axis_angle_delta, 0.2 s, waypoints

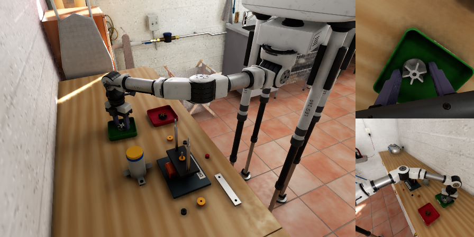R 738 -432 947, 0 0 -100, -29 96 0, 49. Base. Camera 1114 306 1561, -57 -57 -60, -70 72 -2

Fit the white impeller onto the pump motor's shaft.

position: 0.0 0.0 0.0; gripper: 3.0
base: 0.0 0.0 0.0
